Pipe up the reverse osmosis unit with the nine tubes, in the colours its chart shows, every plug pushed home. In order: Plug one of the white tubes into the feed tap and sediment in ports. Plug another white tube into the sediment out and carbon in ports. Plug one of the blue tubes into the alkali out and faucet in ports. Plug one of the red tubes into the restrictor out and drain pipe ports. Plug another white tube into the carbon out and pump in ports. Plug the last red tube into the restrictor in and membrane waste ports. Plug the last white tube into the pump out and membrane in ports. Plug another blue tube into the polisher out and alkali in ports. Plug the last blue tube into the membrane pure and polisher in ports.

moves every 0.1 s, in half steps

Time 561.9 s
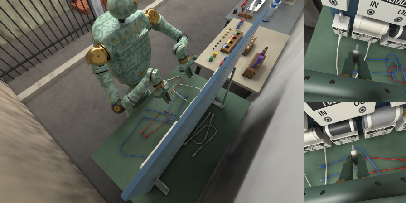C559 R518706369544582464437500422012e437694357 L560706421544582464437500423012e551688506

hold
hold
hold
hold
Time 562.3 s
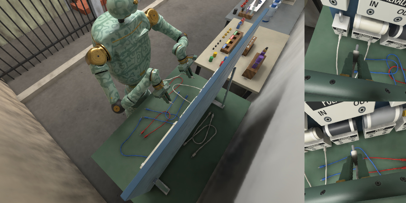C559 R517706369544582464437500422012e437694357 L560706421544582464437500423012e551688506

hold
hold
R500502500 L500502500
R504512502 L504512500
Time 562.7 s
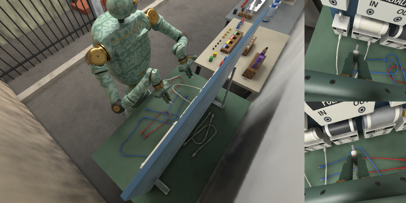C559 R517706369544582464437500422012e437694357 L560706421544582464437500423012e551688506

R510526504 L508528500
R518550506 L514552500502500502500
R526574510 L520578500502500504500
R534596511500500498500 L526598498502502504500
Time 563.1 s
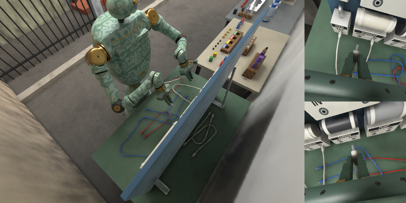C559 R521717370544583464437500422012e436696359 L563717420543583465437500422012e548691509

R538608511e502512514 L530610498502502504500
R540608507e510506514 L532610495504500504500
R544600503e518506518 L534600491
R542584499e522504520 L532580489502500502500
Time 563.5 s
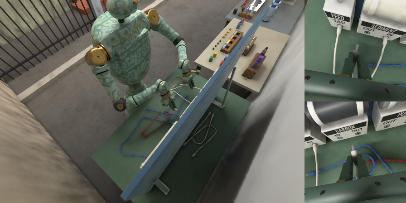C559 R530739371544582464437500423012e439698363 L570740418541585468437501422012e545695509

R536566497500500498500e524500518 L528560490
R526544496 L520536492500502502500
R516524496 L510518494
R508510498 L504506496
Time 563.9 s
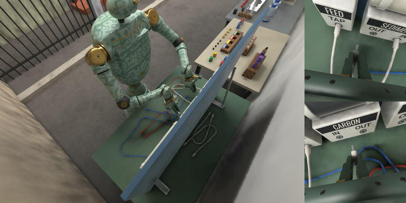C559 R536750370544582464437500423012e443698366 L575749416539586468436500423012e544695506

R502502500
hold
hold
L500498502
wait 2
R500500500
hold
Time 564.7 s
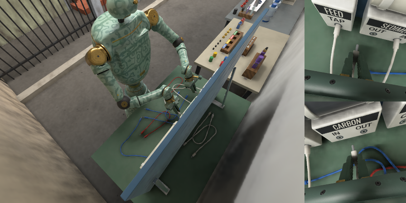C559 R536750370544582464437500423012e443698366 L575749416539586468436500423012e544695506

hold
hold
hold
hold
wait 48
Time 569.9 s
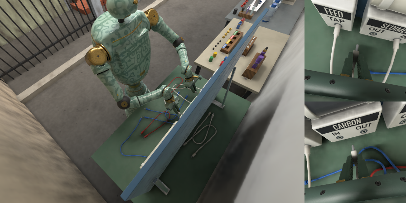C559 R536750370544582464437500423012e444698366 L575749416539586468436500423012e544695506

R510504504 L496502488502500502500
R524510510 L494506472
R538516515502500502500 L491510458504500504500
R544518517 L491512450504500504500
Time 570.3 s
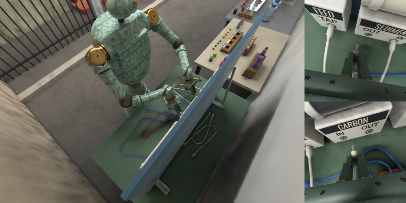C559 R541753372544582464436500423012e448698370 L574750411538587469436500423012e543696500

R538512507 L499508458502500504500
R528504496 L510504472502500502500
R522500488 L516500482
R520498488 L516500484
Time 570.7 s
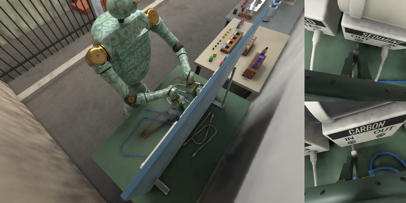C559 R548755372544583464437500423012e455695373 L575752404536589471437500423012e543696491

R516498486 L518498486
R514498486 L516498488
R514498486 L512498490
R514498488 L510500490
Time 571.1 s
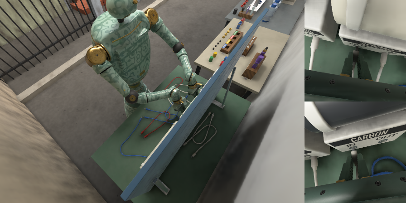C559 R550755370543583465437500422012e457694374 L578752402536589471437500423012e543695488

hold
R508498492498500498500
hold
hold
R510500492496500494500 L506500494496500496500
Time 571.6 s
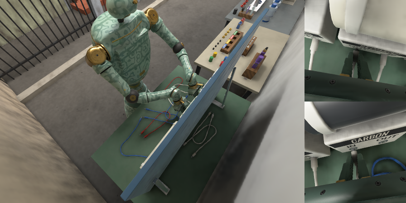C559 R550755370542584465437500423012e458693374 L579752401536589471437500423012e543695487

R512500490494500492500 L510500492494500494500
R516500486492500490500 L514500488494502492500
R520500482492500490500 L518500484494502492500
R522502482496500494500 L518500484496500496500
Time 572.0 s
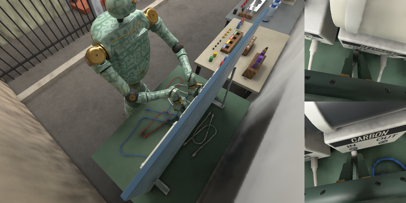C559 R550755370545581462436500423012e457694374 L579752401539586468437501423012e543695488

R524502480500500500500 L518500484500500502500
R524502480504498504500e520482496 L516500486504500506500
R522502482504498504500e518482496 L514502488504500508500
L510502490
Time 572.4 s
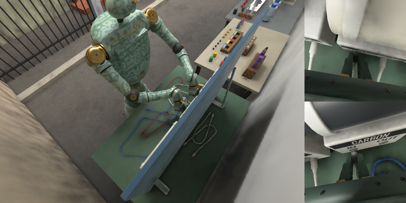C559 R551755369541584466437500423012e460692374 L580752400535589472437500422012e543694485

R520502482498500498500
hold
R520502484
hold
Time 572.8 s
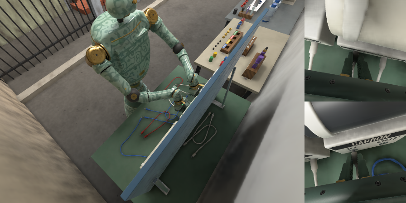C559 R551755369540585466436499423012e460692374 L580752400535589472437500422012e543694484

R514498488498500496500
R512496490500500498500
R516494488
R522496484500498498500 L512502490498500498500
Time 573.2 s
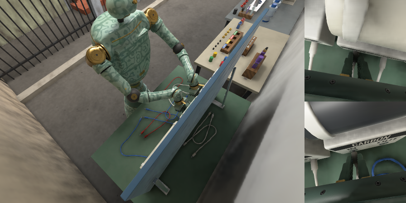C559 R551755369539586468437500423012e461691374 L580752400535590472437500423012e543694485

R524496484498498496500
R522498484494500492500
R516500486490500486500 L510502490
R516502484488500484500
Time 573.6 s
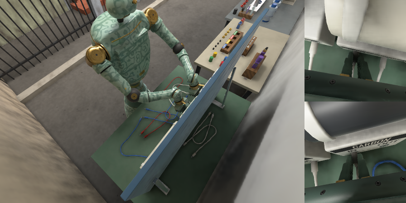C559 R552755368543583465437500423013e461691374 L580752400535590472437500423012e543694484

R514504484490500488500
hold
R514502486498500498500
R516502486502500502500
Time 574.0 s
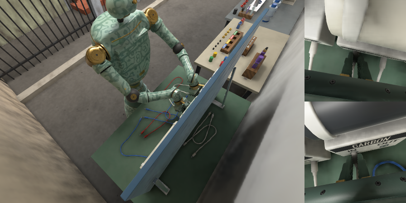C559 R552755368544582464436500423012e460692374 L580752400535590472437500423012e543694484

R516502486502500502500
hold
R516502486
hold
R514502488
R506500494 L502500496
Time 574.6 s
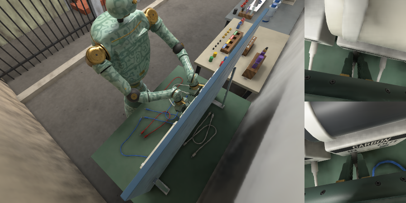C559 R552755368542584465436500423012e460692375 L580752400535590472437500423012e543694484

R498500500498500496517 L496498500496500496518
R496498502 L496498502
L496498502
hold
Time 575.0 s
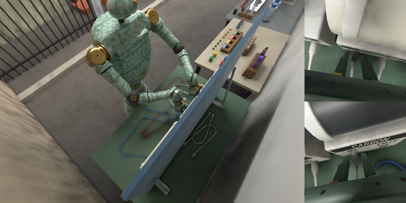C559 R552754368543583464436500423029e459693374 L580751400536589471437500423030e543695486

L498498502
R496494502 L498492502
R490486506 L494484506
R478470512502500502500e484502482 L484468512e510494520
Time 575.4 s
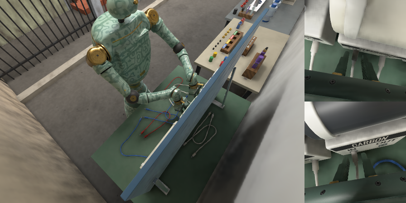C559 R551753369544583464436500423029e458693373 L579750401536588471437500423030e543695488

R466456521e476504476 L472454520502500502500
R448444525504498506500 L456440531504500506500
R428440525508500512500 L441436541508500510500
R412442521512500516500 L427438549512500514500
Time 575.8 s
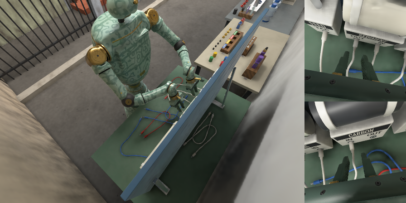C559 R541742373540586468437500423029e450695368 L570738407533591473437500423030e546694494

R400446520516500520500 L417444555514500518500
R392450518516500524500e454510477 L411450559516500520500e514488522
R390452518516500526500 L407452559518500522500
R390452518518500526500 L409450559518500522500
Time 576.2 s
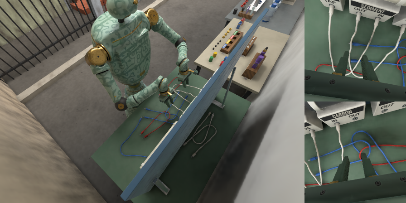C559 R519731378527594478437500422029e439698363 L552727420520596483436500423030e548692499

R390452518518500526500e465476455 L409450559518500522500
R388452518518500526500e469440422 L411454557518500522500
R390454516518502526500e469422414 L417458553516500520500
R400460514516502526500e471428430 L433464545514500518500
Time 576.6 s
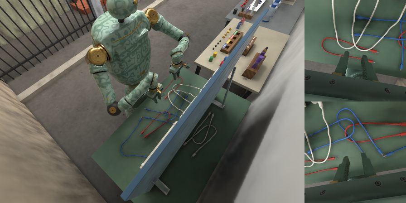C559 R496720381512599491437501423029e431688349 L534718432507600494436500423030e555683501

R416464513514500522500e473442450 L451474535512500514500
R440474511512500516500 L470484520
R462484507508500512500 L486492508504500504500
R480492502
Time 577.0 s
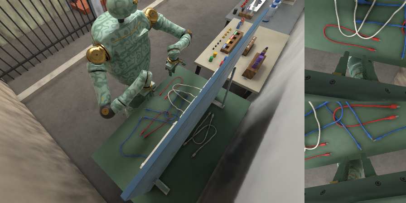C559 R483714383501600499437500423029e427680342 L527714437501600500436501423030e558678500

hold
L498500500500500502500
hold
hold
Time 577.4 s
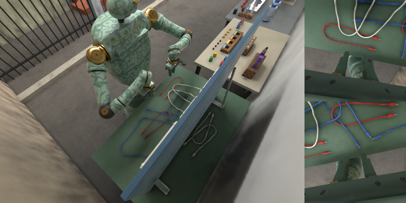C559 R482714383500600500437500423029e426679341 L526714437500600500436500423030e558678500

hold
hold
L500498500
L502498500
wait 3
B499499496
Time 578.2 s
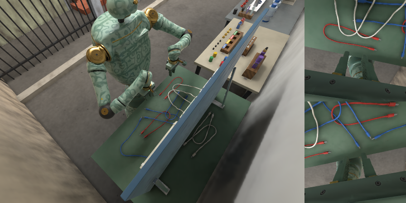C559 R482714383500600500437500423029e426679341 L527714437500600500436500423030e558678500

B497493484
B494486467
B490480452
B488476440
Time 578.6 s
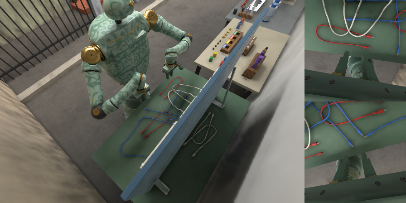C559 R470714377500600500430499429029e411679341 L519714427500600500430500429030e555678487

B486474434
B486474434
B487475439
B489479448
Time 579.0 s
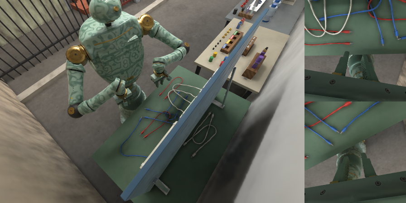C559 R441714369500600500418500443029e377679345 L499714409500600500418500443030e547678461

B492484462
B496491479
hold
hold
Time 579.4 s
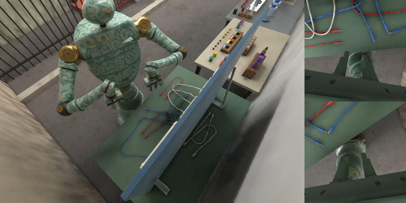C559 R430714368500600500414500449029e364679348 L491714403500600500414500450030e542678451

L502500502
hold
hold
hold
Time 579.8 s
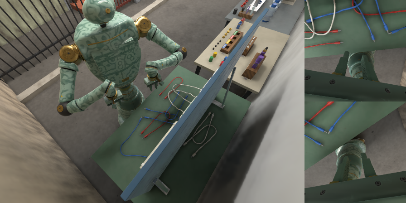C559 R430714368500600500414500449029e364679348 L491714403500600500414500450030e542678452

hold
L498502498498506500500
L496506494498512498500
L494512488496524498500
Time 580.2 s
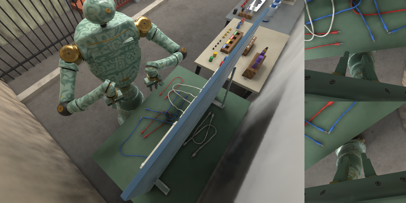C559 R430714368500600500414500449029e364679348 L491715402500600499412500453030e541679451

L494516480494534496500
L494522476490542496500e472544504
L490524474488548496500e464554509
L490526474488552498500e458556515
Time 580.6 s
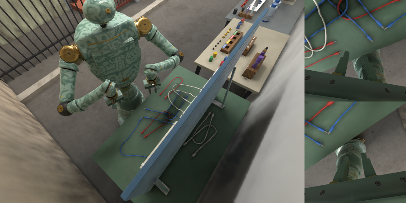C559 R431714368500600500414500449029e364679348 L489719397501600493402500482030e536687452

L490526472488554498500e456556517
L490528472488554500500e452554519
L490528472488552500500e452550521
L490528472488552502500e454544519
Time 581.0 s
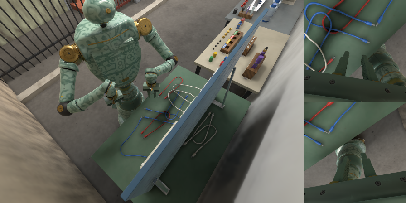C559 R431714368500600500414500449029e364679348 L487725391496599485402500521030e526698456

L488526472488552504500e460536517
L488526472488552506500e466528513
L490526472488554506500e472522508
L490526472488554506500e476516504
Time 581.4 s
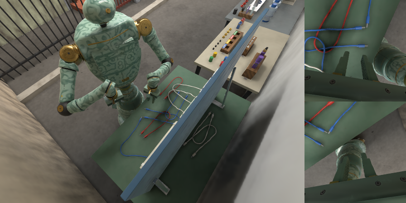C559 R430714368500600500414500449029e364679348 L484731385485597480418499557030e519704458

L488526472490552508500e480512498
L488526474490552508500
L490526474490552510500
L490524472492552510500
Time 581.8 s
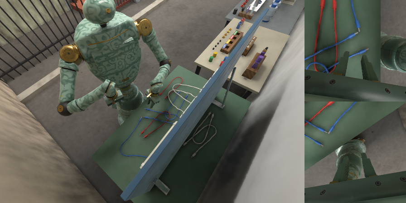C559 R430714368500600500414500449029e364679348 L482736379472594482446500584030e515706456

L488524472494552512500
L488526474496554512500e481496462
L490524474496554512500e479494456
L490524474496552512500e479488450
